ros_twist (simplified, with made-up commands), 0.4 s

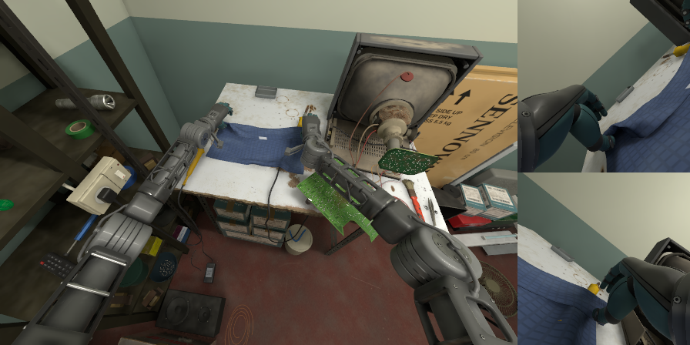R 834 -96 796, 63 -3 -77, 77 3 63, 41, tips 15 19 124, 21 75 125, 4 75 125, -12 75 122. L 851 235 798, 64 -3 -76, -73 28 -63, 40, tips 15 -19 124, 21 -75 125, 4 -74 125, -13 -75 122. Base. Head 8 55. Camera 231 10 1320, 57 8 -82, 14 -99 0

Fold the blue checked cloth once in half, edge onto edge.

right_twist: {linear: {x: -0.048, y: 0.001, z: 0.105}, angular: {x: 0.02, y: 0.50, z: 0.00}}
right_gripper: {position: 0.041}
right_thumb: {thumb_x: 0.000, thumb_y: 0.000, thumb_z: 0.000}
right_index: {index_x: 0.000, index_y: 0.000, index_z: 0.000}
right_middle: {middle_x: 0.000, middle_y: 0.000, middle_z: 0.000}
right_ring: {ring_x: 0.000, ring_y: 0.000, ring_z: 0.000}
left_twist: {linear: {x: -0.046, y: 0.004, z: 0.109}, angular: {x: 0.01, y: 0.47, z: 0.02}}
left_gripper: {position: 0.040}
left_thumb: {thumb_x: 0.000, thumb_y: 0.000, thumb_z: 0.000}
left_index: {index_x: 0.000, index_y: 0.000, index_z: 0.000}
left_middle: {middle_x: 0.000, middle_y: 0.000, middle_z: 0.000}
left_ring: {ring_x: 0.000, ring_y: 0.000, ring_z: 0.000}
cmd_vel: {linear: {x: 0.000, y: 0.000}, angular: {z: 0.000}}
head: {pan: 0.00, tilt: 0.00}
